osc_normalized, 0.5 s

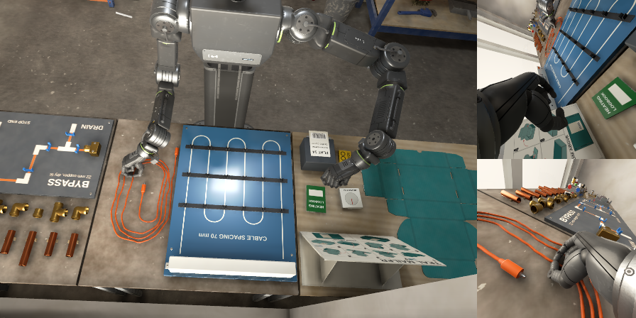R 433 -334 -3, 43 -2 -90, 12 -99 8, 0, tips 16 31 89, 16 44 92, 6 38 53, -9 35 47, -18 35 43. L 495 366 180, 42 4 -91, -9 100 0, 13, tips 14 -22 91, 14 -57 92, 5 -37 62, -8 -34 56, -18 -33 50. Base. Camera 914 -16 1137, -46 6 -89, -3 100 9

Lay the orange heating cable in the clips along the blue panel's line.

[0.013, 0.014, 0.228, 0.127, -0.004, 0.068, 1.00, 0.000, 0.000, 0.000, 0.000, 0.000, 0.000, 0.000, 0.000, 0.000, 0.003, 0.009, -0.002, 0.000, 0.000, 0.000, -0.014, 0.028, 0.013, 0.000, 0.000, 0.000, 0.67, 0.000, 0.000, 0.000, 0.000, 0.000, 0.000, 0.000, 0.000, 0.000, 0.000, 0.000, 0.000, 0.000, 0.000, 0.000, 0.000, 0.000, 0.000]
